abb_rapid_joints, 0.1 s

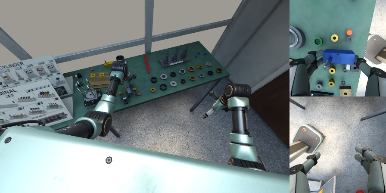R joints 9 19 99 20 -107 51, 459 -339 126, 0 0 -100, 67 -75 0, 88, tips 0 -53 146, 12 52 147, -12 52 147. L joints 25 -1 69 3 -88 31, 575 210 70, 10 -7 -99, -86 -51 -5, 71, tips 0 47 146, 12 -42 146, -12 -42 147. Torso joints 893. Base. Camera 122 11 788, 50 9 -86, 17 -99 0
T_ROB_R: MoveAbsJ [8.7,19.4,98.5,20.0,-106.8,51.2], vmax, fine, tool0;
T_ROB_R: g_MoveTo 88.0;
T_ROB_R: Set_thumb [0.0,-53.4,145.8];
T_ROB_R: Set_index [11.5,51.6,146.7];
T_ROB_R: Set_middle [-11.5,51.7,146.9];
T_ROB_L: MoveAbsJ [24.7,-1.4,69.2,2.6,-87.8,31.4], vmax, fine, tool0;
T_ROB_L: g_MoveTo 71.3;
T_ROB_L: Set_thumb [0.0,46.7,145.5];
T_ROB_L: Set_index [11.5,-41.8,146.3];
T_ROB_L: Set_middle [-11.5,-41.7,146.7];
Set_torso [892.7];
Set_base [0.0,0.0,0.0];

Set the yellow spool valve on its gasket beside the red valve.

T_ROB_R: MoveAbsJ [8.8,26.7,96.1,27.1,-104.3,27.6], vmax, fine, tool0;
T_ROB_R: g_MoveTo 88.2;
T_ROB_R: Set_thumb [0.0,-53.6,145.7];
T_ROB_R: Set_index [11.5,51.4,146.6];
T_ROB_R: Set_middle [-11.5,51.5,146.8];
T_ROB_L: MoveAbsJ [20.2,3.7,83.6,7.6,-98.0,31.2], vmax, fine, tool0;
T_ROB_L: g_MoveTo 56.4;
T_ROB_L: Set_thumb [0.0,35.1,144.7];
T_ROB_L: Set_index [11.5,-32.1,145.5];
T_ROB_L: Set_middle [-11.5,-31.8,145.9];
